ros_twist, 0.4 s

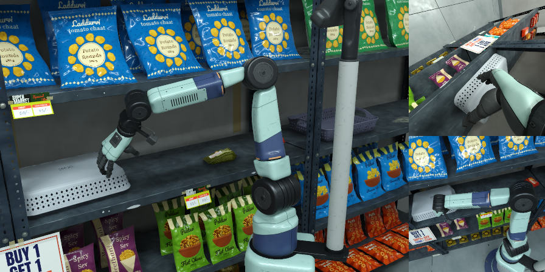R 516 54 152, 16 -64 -75, 63 65 -42, 96, tips 15 -12 123, 21 106 124, 4 106 125, -13 107 122, -28 104 102. Camera -73 1259 658, 24 -92 -30, -97 -24 -2

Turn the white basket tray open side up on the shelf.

twist: {linear: {x: 0.074, y: 0.061, z: -0.051}, angular: {x: -0.72, y: 0.30, z: 0.92}}
gripper: {position: 0.096}
thumb: {thumb_x: 0.000, thumb_y: 0.000, thumb_z: 0.000}
index: {index_x: 0.000, index_y: 0.000, index_z: 0.000}
middle: {middle_x: 0.000, middle_y: 0.000, middle_z: 0.000}
ring: {ring_x: 0.000, ring_y: 0.000, ring_z: 0.000}
little: {little_x: 0.000, little_y: 0.000, little_z: 0.000}
